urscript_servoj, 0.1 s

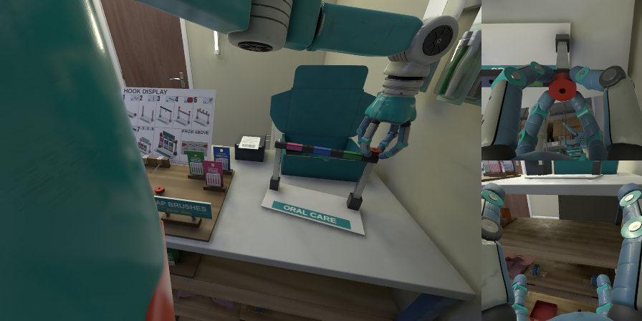R joints -9 -10 9 58 97 -75 2, 301 -62 815, 48 88 5, 62 -30 -73, 126, tips 0 -73 123, 72 0 123, 0 72 123, -72 0 123. L joints 74 33 -69 53 82 -83 -157, 594 221 1035, 0 -1 -100, 98 -17 0, 25, tips 0 20 123, 20 0 123, 0 -19 122, -20 0 123. Torso joints 608. Base. Head 57 30. Camera 125 76 1227, 47 73 -50, 84 -54 0
servoj([-0.1522, -0.1706, 0.1581, 1.0064, 1.6965, -1.3134, 0.0360]) # right
rq_move(0) # right
set_thumb([0.000, -0.073, 0.123]) # right
set_index([0.072, 0.000, 0.123]) # right
set_middle([0.000, 0.072, 0.123]) # right
set_ring([-0.072, 0.000, 0.123]) # right
servoj([1.2923, 0.5720, -1.2097, 0.9201, 1.4387, -1.4523, -2.7364]) # left
rq_move(204) # left
set_thumb([0.000, 0.020, 0.123]) # left
set_index([0.020, 0.000, 0.123]) # left
set_middle([0.000, -0.019, 0.122]) # left
set_ring([-0.020, 0.000, 0.123]) # left
set_torso([0.608])
set_base([0.000, 0.000, 0.0000])
set_head([0.9982, 0.5272])

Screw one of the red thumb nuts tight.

servoj([1.2911, 0.5724, -1.2097, 0.9202, 1.4378, -1.4523, -2.7382]) # left
rq_move(192) # left
set_thumb([0.000, 0.023, 0.122]) # left
set_index([0.023, 0.000, 0.122]) # left
set_middle([0.000, -0.021, 0.121]) # left
set_ring([-0.021, 0.000, 0.121]) # left
set_base([0.000, 0.000, 0.0002])
set_head([0.9956, 0.5272])
